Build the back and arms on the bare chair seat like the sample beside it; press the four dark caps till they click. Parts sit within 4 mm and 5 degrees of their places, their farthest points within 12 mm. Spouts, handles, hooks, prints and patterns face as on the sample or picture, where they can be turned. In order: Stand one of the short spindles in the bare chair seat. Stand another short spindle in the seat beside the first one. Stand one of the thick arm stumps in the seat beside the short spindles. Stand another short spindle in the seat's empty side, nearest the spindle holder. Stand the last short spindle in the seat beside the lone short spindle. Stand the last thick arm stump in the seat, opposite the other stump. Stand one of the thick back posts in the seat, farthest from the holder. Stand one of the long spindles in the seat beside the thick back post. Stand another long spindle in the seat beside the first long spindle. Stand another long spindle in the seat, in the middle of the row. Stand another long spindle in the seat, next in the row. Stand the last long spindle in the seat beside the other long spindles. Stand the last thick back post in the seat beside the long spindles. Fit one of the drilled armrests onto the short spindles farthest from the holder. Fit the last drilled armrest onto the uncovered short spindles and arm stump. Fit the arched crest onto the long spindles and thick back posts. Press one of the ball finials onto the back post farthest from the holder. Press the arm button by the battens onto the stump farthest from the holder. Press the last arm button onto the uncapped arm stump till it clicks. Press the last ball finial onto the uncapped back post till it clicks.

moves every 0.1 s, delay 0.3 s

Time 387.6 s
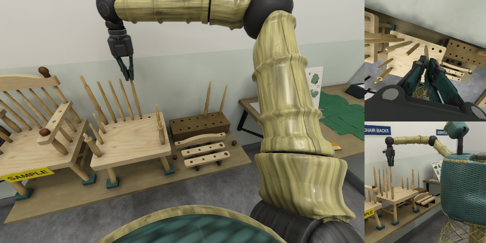C543 R441568394500600500597500524009e558513364 E476543

R499513499
R499515500
R499522500
R500527501
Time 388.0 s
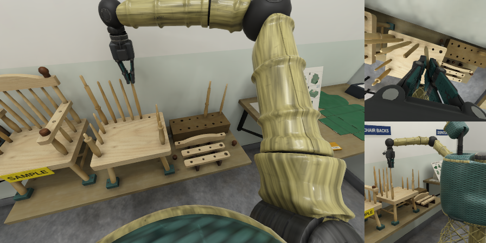C543 R441572394499600500597501524009e558514365 E476543

R500528501
R500521500
hold
hold
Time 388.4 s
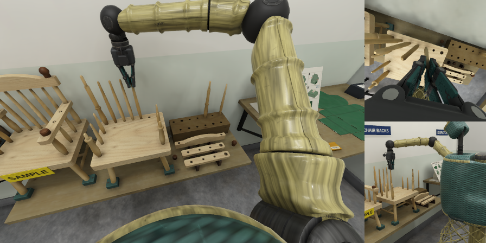C543 R441578394499600501597501524009e559516366 E476543

hold
R500509501
R499502501498500498518
R499500501
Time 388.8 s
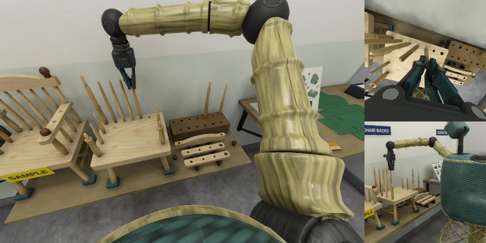C543 R441578394498600502597501524009e559516366 E476543

hold
hold
R500497499
R500489500
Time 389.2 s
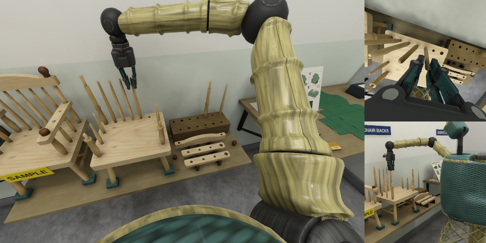C543 R441578394500600501597500524027e558516365 E476543

R500478500
R502465500
R507458502
R520461508
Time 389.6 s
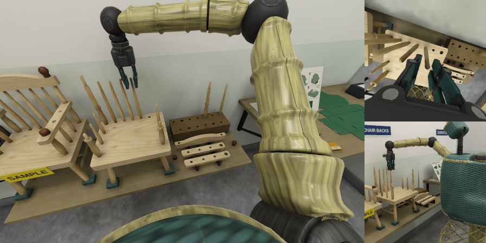C543 R441575394500600500597500524027e558514364 E476543

R534469513
R544479517
R547488518
R548496518
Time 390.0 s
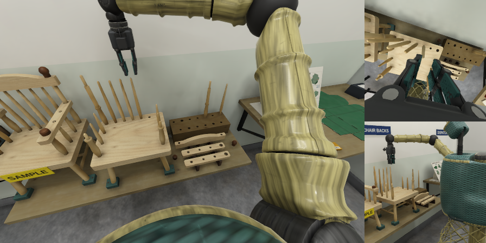C543 R448558396500600501597500524027e565510361 E476543

R548501519
R549505519
R549507519
R549508519
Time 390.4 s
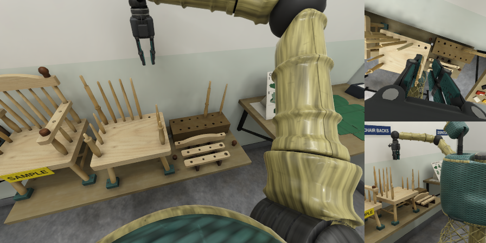C543 R468553404500600501597500524027e582513359 E476543

R548509518
R548511518
R547512518
R547512518
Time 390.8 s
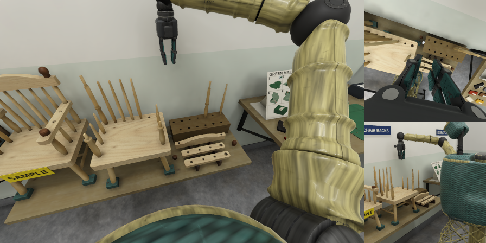C543 R490557413500600501597500524027e598519357 E476543

R547513518
R547514518
R547515518
R546515518
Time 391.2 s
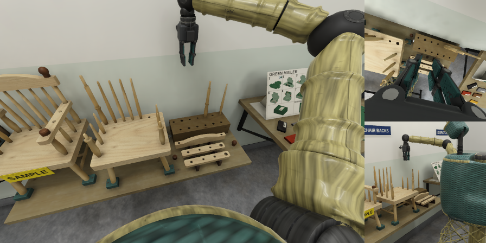C543 R512562421500600501597500524027e612526353 E476543

R546515517
R546516517
R546517517
R545519517
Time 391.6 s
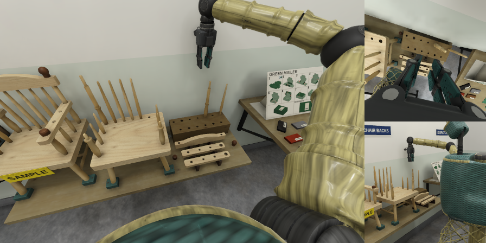C543 R533569430500600500597500524027e623533349 E476543

R545520517
R543523517
R540526516
R534532512
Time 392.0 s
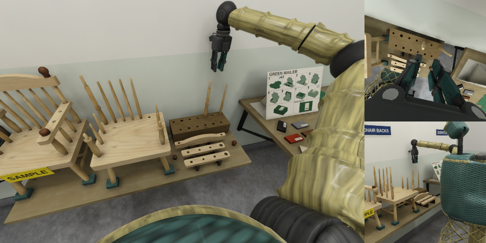C543 R554577438500600500597500524027e631540346 E476543

R526534509
R514528505
R504520501
R500512499
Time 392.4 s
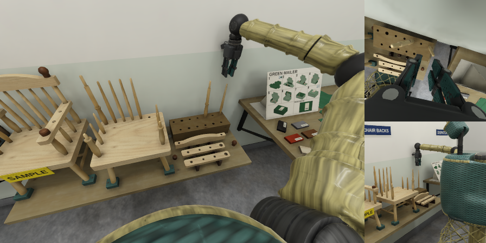C543 R570590444500600500597500524027e636547343 E476543

R498506499
R498501499500500500500
hold
hold
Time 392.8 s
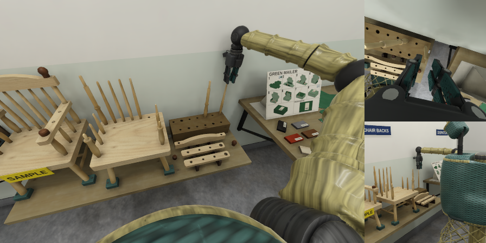C543 R573599445500600501597500524027e636549343 E476543

hold
R500509500
R499518500499501500500
R498522500
